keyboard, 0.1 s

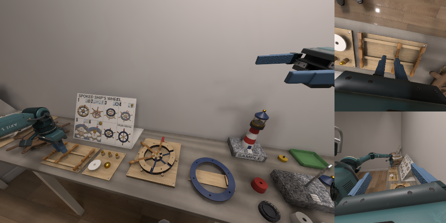R 238 40 260, -98 7 17, 16 -13 98, 110. L -532 452 386, 1 100 0, -96 1 27, 23. Base. Camera 526, 0 51 86, 100 0 0

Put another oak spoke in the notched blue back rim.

L> a6 f8 s1 q1
